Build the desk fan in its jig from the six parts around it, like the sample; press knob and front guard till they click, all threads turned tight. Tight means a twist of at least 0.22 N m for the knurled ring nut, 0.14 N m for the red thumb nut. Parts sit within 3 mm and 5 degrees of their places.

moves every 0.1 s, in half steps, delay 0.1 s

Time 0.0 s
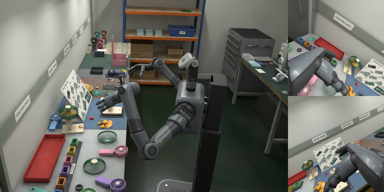C526 R487699755444547432421492560096t517487622i529606624m506607625r482607621e596740758 L450687615466553578575466556096t517513622i529394624m506393625r482393621e513722542

hold
R500496500 L500498500
R500490500e500490500 L500490500e500490500
R500480500e501478498 L500478500e500478500
R501468498e501468498 L500468500e501468498
R501460498e500460500 L503460500e500460500
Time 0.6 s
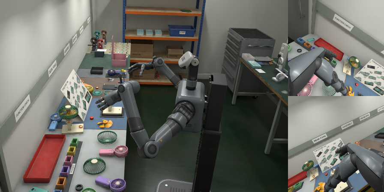C526 R487697755444547432421492560096t517487622i529606624m506607625r482607621e596738758 L449684615466553578575466556096t517513622i529394624m506393625r482393621e513719542

R500450500e498454503 L501452498e497454500
R500446500e496452505 L500446500e494450501
R500452500e498456503 L500452500e497454500
R500458500e500458500 L500458500e500458500
R500460500e501458498 L500460500e500460500
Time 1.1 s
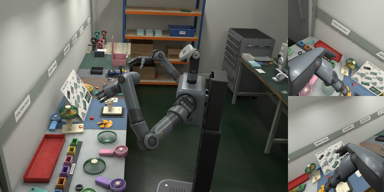C526 R487683755444547432421492560096t517487622i529606624m506607625r482607621e596726758 L450670615466553578575466556096t517513622i529394624m506393625r482393621e512707542

R500458500e501458498 L500458500e500458500
R500458500e500458500 L500456500e500456500
R500460500e500460500 L500458500e501458498
R500458500e500460500 L500460500e500460500
R500460500e501460498 L500460500e500460500
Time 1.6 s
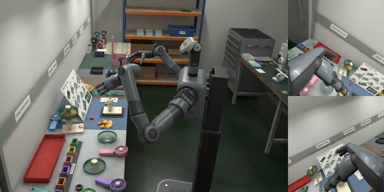C526 R487672755444547432421492560096t517487622i529606624m506607625r482607621e596715758 L450659615466553578575466556096t517513622i529394624m506393625r482393621e512696542

R500458500e501458498 L500458500e500458500
R501458498e501458498 L500458500e501458498
R501456498e500458500 L500458500e501458498
R500460500e500460500 L501460498e500460500
R500462500e500460500 L501460498e500462500
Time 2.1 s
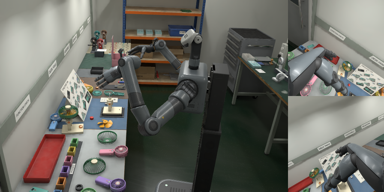C526 R487660755444547432421492560096t517487622i529606624m506607625r482607621e596703758 L450648615466553578575466556096t517513622i529394624m506393625r482393621e512684542

R500460500e500460500 L500460500e500460500
R500460500e500460500 L500460500e500460500
R500460500e500460500 L500462500e500462500
R500460500e500460500 L500460500e500460500
R500464500e502462497 L500464500e503462500
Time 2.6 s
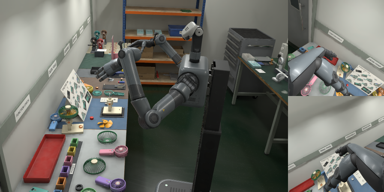C526 R487651755444547432421492560096t517487622i529606624m506607625r482607621e596693758 L450638614466553578575466556096t517513622i529394624m506393625r482393621e512674542

R500472500e505468494 L500472500e506468499
R501484498e504480495 L500482500e506482499
hold
R500498500
R499498502
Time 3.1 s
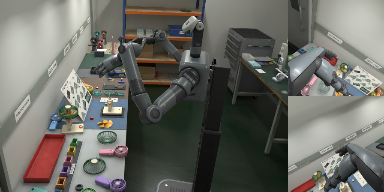C526 R487645755444547432421492560096t517487622i529606624m506607625r482607621e596686757 L450632614466553578575466556096t517513622i529394624m506393625r482393621e513667542

hold
hold
B500500499
B500500494
B500500486
B500500474
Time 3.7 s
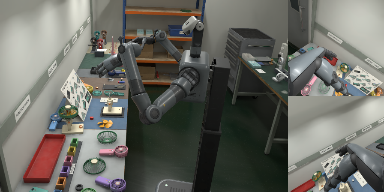C526 R487645755443547432421492561096t517487622i529606624m506607625r482607621e597686758 L449632615466553578575466556096t517513622i529394624m506393625r482393621e513667543

R502500504 L502500504 B500500464
B500500455
R505500504 L502498504 B500500448
L500498503 B500500441
B500500435
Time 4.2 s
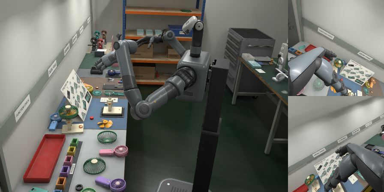C526 R504645769435547441430492571096t517487622i529606624m506607625r482607621e613686756 L447632635477553582582466545096t517513622i529394623m506393625r482393621e500667554

B500500429
R502500501 B500500424
B500500420
B500500418
B500500417
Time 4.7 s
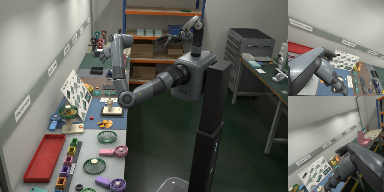C526 R541645787421547460451492587096t517487622i529606624m506607625r482607621e642686746 L450632673499553585591466522096t517513622i529394623m506393625r482393621e479667582

R501498498 B500500418
B500500420
B500500422
B500500426
B500500431
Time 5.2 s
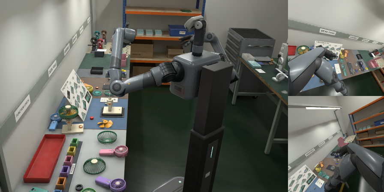C526 R582645795413547483476492597096t517487622i529606624m506607625r482607621e670686726 L464632710522553582594466496096t517513622i529394623m506393625r482393621e467667618

B500500438
B500500445
B500500453
R496500499 B500500462
B500500471
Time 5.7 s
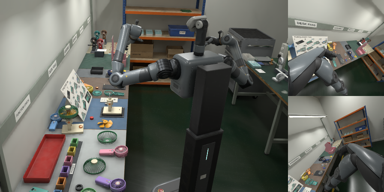C526 R621645792412547505502492600096t517487622i529606624m506607625r482607621e687686706 L485632740542553574590466473096t517513622i529394623m506393625r482393621e464667646

L497500498 B500500480
R497498500 B500500490
L497500498 B502500498
B509500501
B519500501
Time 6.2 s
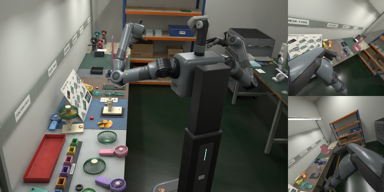C526 R630644790412547511508492599096t517487622i529606624m506607625r482607621e691686700 L492632746547553571588466467096t517513622i529394623m506393625r482393621e465667654

B528500501
R496506512 B536500501
B544500500
B552500500
B558500500
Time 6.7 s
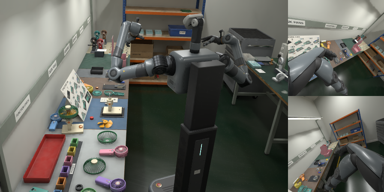C526 R624644805412547511508492599096t517487622i529606624m506607625r482607621e685686715 L485632761547553571588466467096t517513622i529394623m506393625r482393621e459667669

B562500500
B565500500
B568500500
B570500500
B570500501
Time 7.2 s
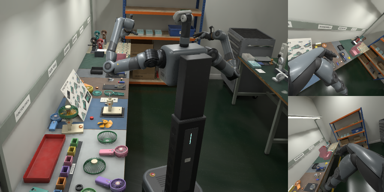C526 R611645837412547511508492599096t517487622i529606624m506607625r482607621e672686746 L473632793547553571588466467096t517513622i529394623m506393625r482393621e446667700

B569500501
B566500501
B563500500
B558500500
B552500500
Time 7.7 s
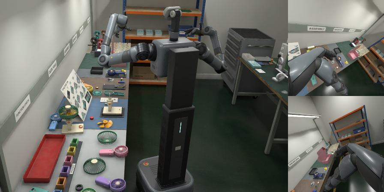C526 R597645871412547511508492599096t517487622i529606624m506607625r482607621e659686780 L459632827547553571588466467096t517513622i529394623m506393625r482393621e432667734

B545500500
B537500500
B528500500
B519500500
B511500500
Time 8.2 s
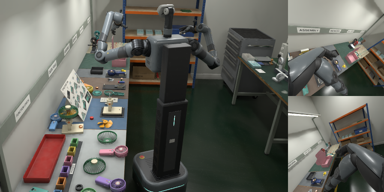C526 R588645893412547510508492599096t517487622i529606624m506607625r482607621e650686801 L450632848547553571588465467096t517513622i529394623m506393625r482393621e424667755

B503500502
B500500507
B499500515
B500500524
R495500504 B500500532
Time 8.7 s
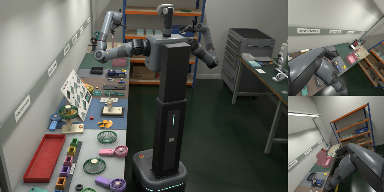C526 R585644895412547509506492599096t517487622i529606624m506607625r482607621e648686806 L448632848545553572589466469096t517513622i529394623m506393625r482393621e423667755

L496502499 B500500539
B500500546
B500500552
R498498496 B500500557
L498500499 B500500563
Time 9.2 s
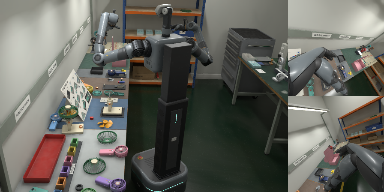C526 R562645899412547496491492599096t517487622i529606624m506607625r482607621e638685820 L433632831534553578592466483096t517513622i529394623m506393625r482393621e423667735

B500500568
B500500573
B500500577
B500500580
B500500583
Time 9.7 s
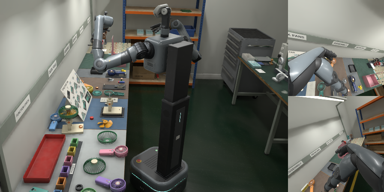C526 R526645898415547476469492595096t517487622i529606624m506607625r482607621e616685840 L417632803516553584594466504096t517513622i529394623m506393625r482393621e430667704

L500500497 B500500584
B500500585
B500500585
B500500585
B500500584
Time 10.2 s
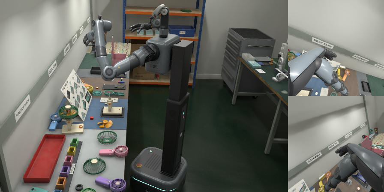C526 R477644881428547449439492579096t517487622i529606623m506607625r482607621e583685856 L405632755487553584587466535096t517513622i529394623m506393625r482393621e449667669

L503498500 B500500582
B500500578
B500500574
B500500570
B500500565
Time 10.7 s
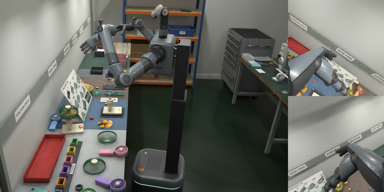C526 R440644854447547430418492557096t517487622i529606623m506607625r482607621e549685862 L409632712462553576573466559096t517513622i529394623m506393625r482393621e476667643

L500500503 B500500560
B500500554
B500500548
B500500540
R500500503 B500500533
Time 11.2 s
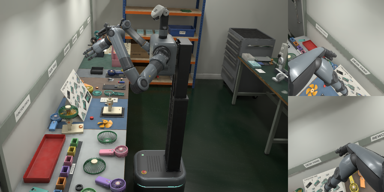C526 R419644827463547420408492538096t517487622i529606624m506607625r482607621e524685859 L420632682447553566558466574096t517513622i529394623m506393625r482393621e500667629

R502500504 B500500525
L499500502 B500500518
L498500503 B500500510
R500500503
hold
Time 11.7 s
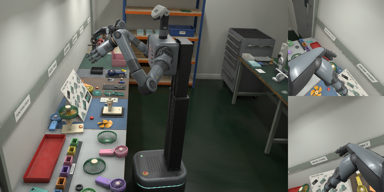C526 R413644816470547417405492530096t517487622i529606624m506607625r482607621e514685856 L426632671441553561551466579096t517513622i529394623m506393625r482393621e510667625

hold
hold
R501500498
hold
hold
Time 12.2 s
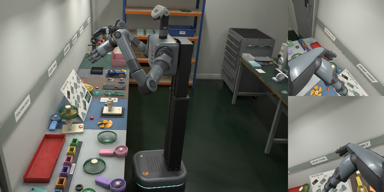C526 R413644816470547417405492530096t517487622i529606624m506607625r482607621e515686856 L426632672441553561551466579096t517513622i529394623m506393625r482393621e510667625

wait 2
Rr500495501
Rr502473499
Rr505441478
Rr504440453
Rr502463448
hold
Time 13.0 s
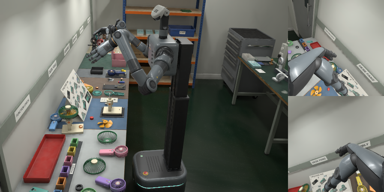C526 R413644816470547417405492530096t517487622i529606624m506607625r487550602e515686856 L426632672441553561551466579096t517513622i529394623m506393625r482393621e510667625

Rr500499490
Rr500500496
hold
R498498496497500500500
R495498491493500500500
R491496483488500499500e497498500
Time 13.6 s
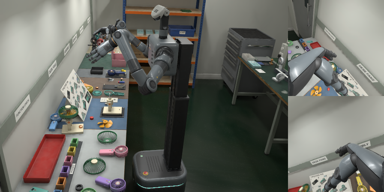C526 R413644816470546417405492530096t517487622i529606624m506607625r487540567e514686856 L426632672441553561551466579096t517513622i529394623m506393625r482393621e510667625

R486494472482500497500e498494503
R482494464476500495500e495496504
R480494460469502494500e492498501
R478492453463502492500e492498501
R476492446459500488500e490496500
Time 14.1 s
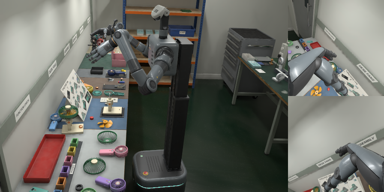C526 R409643808471531409405501531096t517487622i529606623m506607625r487540566e513685857 L426632672441553561551466579096t517513622i529394623m506393625r482393621e510667625

R475494443454500485500e488496499
R475496441448502483500e490496500
R476500439442502481500e489496501
R476504439437500474500e486496502
R475510443432500470500e486494502
